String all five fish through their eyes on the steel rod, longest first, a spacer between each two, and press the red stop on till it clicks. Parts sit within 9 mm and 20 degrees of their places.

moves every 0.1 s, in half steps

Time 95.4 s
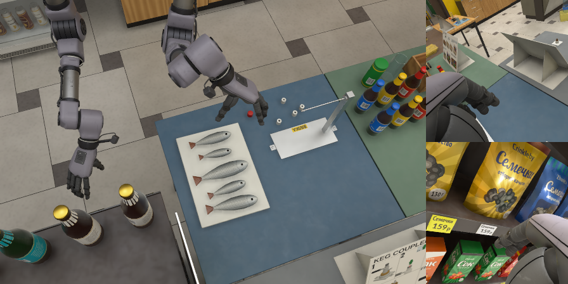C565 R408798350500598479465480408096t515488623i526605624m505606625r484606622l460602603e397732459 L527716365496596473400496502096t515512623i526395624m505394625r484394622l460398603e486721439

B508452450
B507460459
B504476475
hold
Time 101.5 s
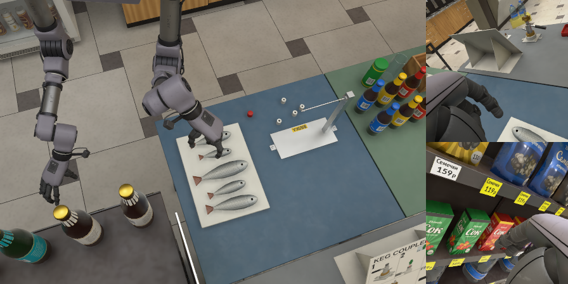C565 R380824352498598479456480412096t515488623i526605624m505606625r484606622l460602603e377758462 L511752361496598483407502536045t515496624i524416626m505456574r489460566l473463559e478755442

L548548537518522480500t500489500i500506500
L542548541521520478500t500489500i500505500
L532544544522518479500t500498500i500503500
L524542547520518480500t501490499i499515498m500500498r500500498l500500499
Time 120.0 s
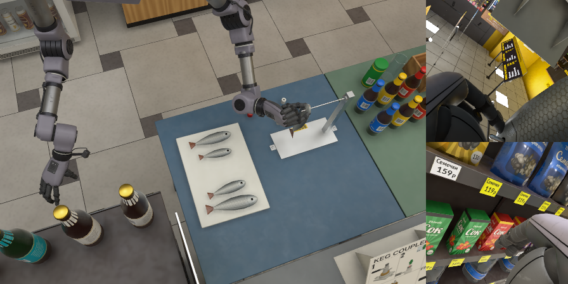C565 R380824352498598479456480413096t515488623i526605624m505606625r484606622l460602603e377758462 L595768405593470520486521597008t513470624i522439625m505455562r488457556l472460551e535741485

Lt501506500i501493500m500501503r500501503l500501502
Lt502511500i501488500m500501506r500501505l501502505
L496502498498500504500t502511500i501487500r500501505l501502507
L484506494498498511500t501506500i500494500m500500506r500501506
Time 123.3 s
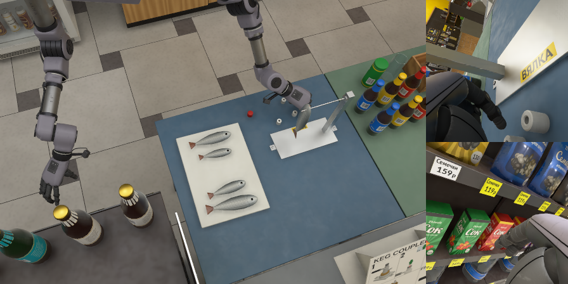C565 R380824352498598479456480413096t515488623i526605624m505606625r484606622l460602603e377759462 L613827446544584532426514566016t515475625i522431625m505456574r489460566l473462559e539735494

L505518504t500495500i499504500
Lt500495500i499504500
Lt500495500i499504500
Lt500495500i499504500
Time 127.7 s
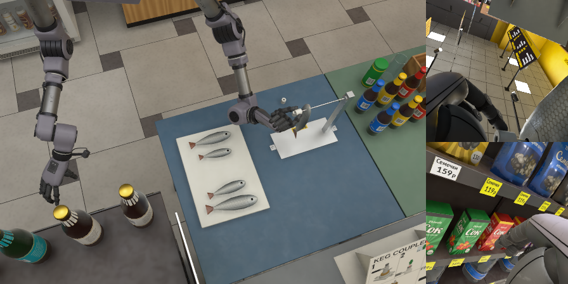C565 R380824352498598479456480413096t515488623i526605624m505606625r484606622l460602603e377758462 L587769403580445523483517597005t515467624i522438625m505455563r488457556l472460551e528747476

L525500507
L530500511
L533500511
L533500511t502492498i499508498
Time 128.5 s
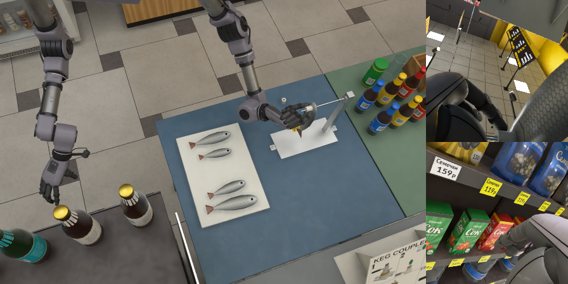C565 R380824352498598479456480413096t515488623i526605624m505606625r484606622l460602603e377758462 L596769406580445523483517597007t515468624i522436625m505455563r488457556l472460551e532745475

hold
Lt500503500i500497500
Lt501508500i501493500m500501503r500501503l500501502
Lt501510500i501492500m500501507r500503506l500501504
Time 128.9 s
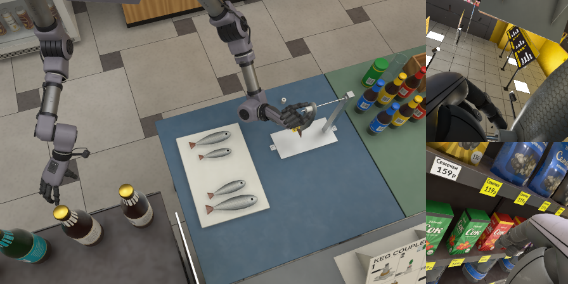C565 R380824352498598479456480413096t515488623i526605624m505606625r484606622l460602603e377758462 L596768406580445523483517597012t515471624i522433625m505456564r488457556l472460551e532745475

Lm500502507r500503506l500501504
Lt500504500i500498500m500500506r500502506l500501505
L494502499500500503500m500500505r500500505l500501504
L485508496497500512500t499503500i500498500l500501503
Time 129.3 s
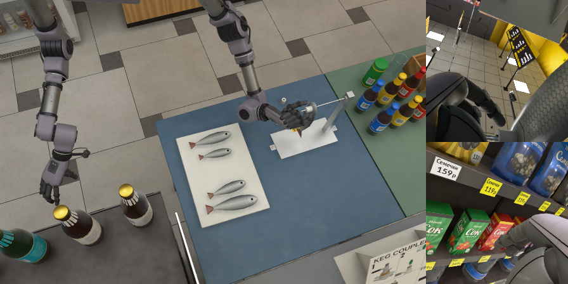C565 R380824352498598479456480413096t515488623i526605624m505606625r484606622l460602603e377758462 L596769406580445523483517597022t515479624i523428625m505457572r489460564l473461557e532745476

L474516491492500523500t500503500r500500502l500501502
L468528486489500530500
L466536483489500533500i500499500
L468542479490500534500
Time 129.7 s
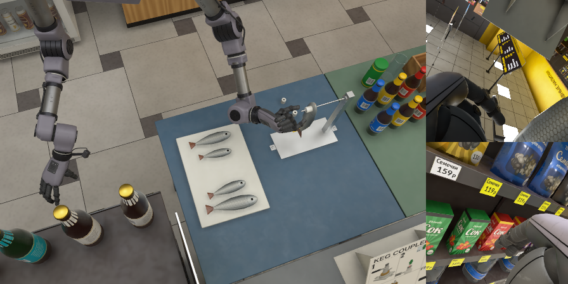C565 R380825352498598479456480413096t515488623i526605624m505606625r484606622l460602603e377758462 L590775404590465527479520596025t515482624i523426625m505457574r489460566l473462559e527748477

L469544473491502536500
L468544469491502536500
L466544463491502536500
L467542457491502536500
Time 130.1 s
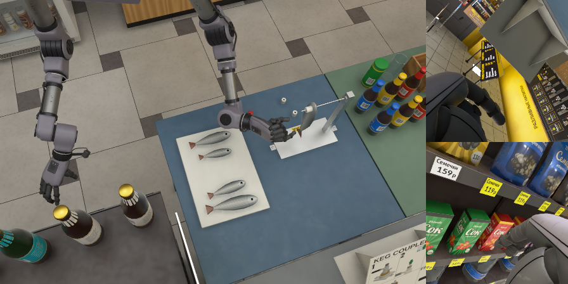C565 R380824352498598479456480413096t515488623i526605624m505606625r484606622l460602603e377758462 L583786397596492528474520595026t515482624i523425625m505457574r489460566l473462559e520751475

L466538453491502536500
L464534447491502536500
L462532441491502536500
L462530436491504536500
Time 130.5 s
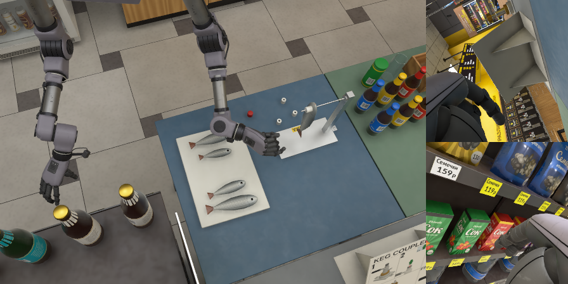C565 R380825352498598479456480413096t515488623i526605624m505606625r484606622l460602603e377758462 L575795385594520526470519594026t515482624i523425625m505457574r489460566l473462559e514754468

L459528433491504536500
L460524430491502536500
L457524427492502537500
L459524429491502536500
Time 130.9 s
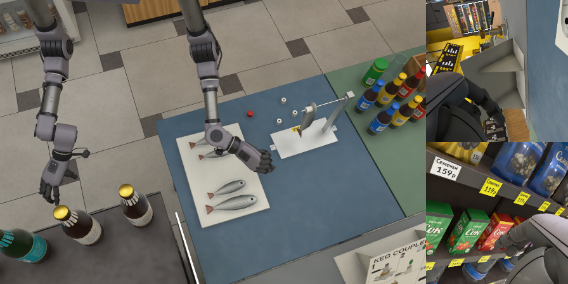C565 R380824352498598479456480413096t515488623i526605624m505606625r484606622l460602603e377758462 L566802370586546523467516593026t515482624i523425625m505457574r489460566l473462559e507756457

L459526429490502537500
L461524432488502535500
L462524436488502535500
L464528440490502537500
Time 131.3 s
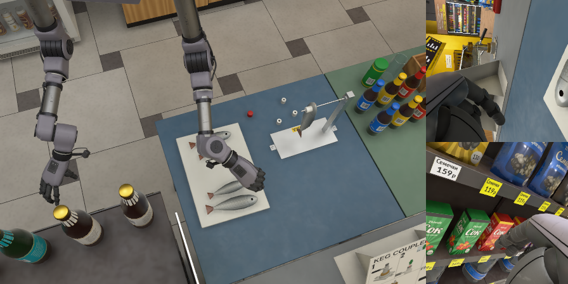C565 R380824352498598479456480413096t515488623i526605624m505606625r484606622l460602603e377758462 L558807356573566518464515592026t515482624i523425625m505457574r489460566l473462559e503754446

L470530445490504537500
L478532456487504534500
L486530471488502531500
L494526485491502526500
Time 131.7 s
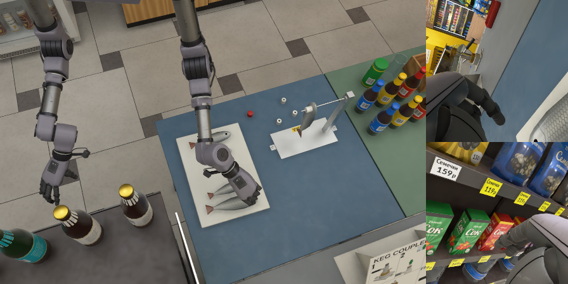C565 R380824352498598479456480413096t515488623i526605624m505606625r484606622l460602603e377758462 L551816345551586509462513592026t515482624i523425625m505457574r489460566l473462559e502752438

L500516493493502517500
L502508499
L501502502500500503500
L500500500
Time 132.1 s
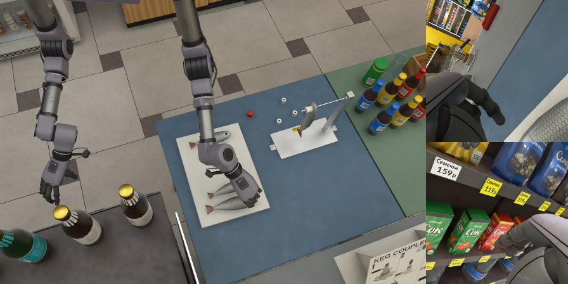C565 R380825352498598479456480413096t515488623i526605624m505606625r484606622l460602603e377758462 L551818344544590506462512592026t515482624i523425625m505457574r489460566l473462559e503751437

hold
L503512500t500497500i500502500
L507536500t500495500i500504500
L510548500t500495500i500504500
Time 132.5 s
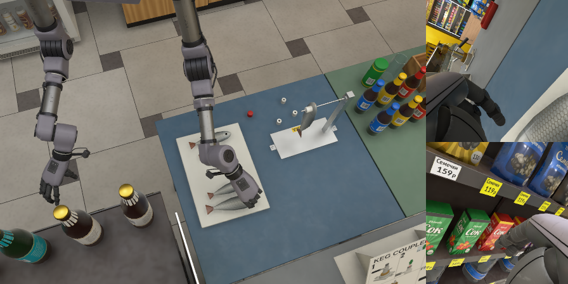C565 R380825352498598479456480413096t515488623i526605624m505606625r484606622l460602603e377758462 L551822344544590506462512592023t515480624i523427625m505457574r489460566l473462559e503750435

L510542500t500496500i500504500
L508530501t500496500i500504500
L503516500t500496500i500504500
Lt500496500i500504500
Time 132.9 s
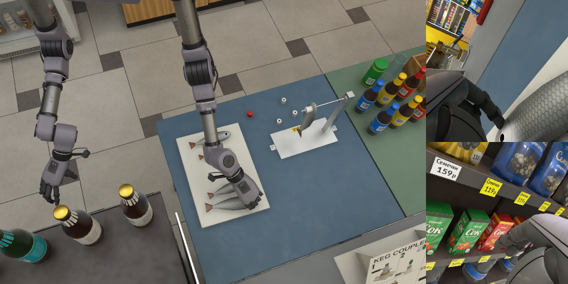C565 R380824352498598479456480413096t515488623i526605624m505606625r484606622l460602603e377758462 L553828343544590506462512592015t514475624i522432625m505457574r489460566l473462559e503748430

Lt501496500i500504500
Lt501495500i499505500
Lt501495500
Lt501495500i499505500
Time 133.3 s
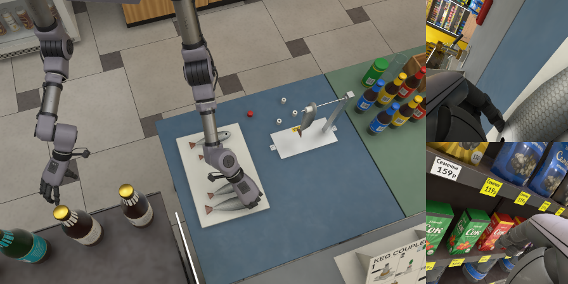C565 R380825352498598479456480413096t515488623i526605624m505606625r484606622l460602603e377758462 L553829343544590506462512592009t514471624i522437626m505457574r489460566l473462559e503748430

Lt501495500i499505500
Lt502496499i500504499
Lt502487496i499512495m500500498r500500498l500500498
Lt503479493i498519492m500500497r500500497
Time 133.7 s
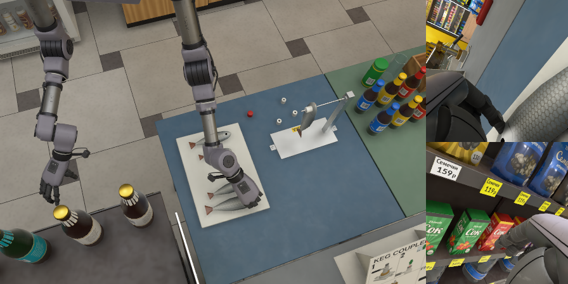C565 R380824352498598479456480413096t515488623i526605624m505606625r484606622l460602603e377758462 L553829343544590506462512592007t514470624i522439626m505457574r489460566l473462559e503748430

L501490502500496497500t503477492i498521491m500500497l500500497
L501470502503488493500t504484495i499515494m500500497r500500497
L499446506505484487500t504489497i499510496m500500497r500500497l500500498
L499422513507484475500t505488496i499512495m500500497l500500498
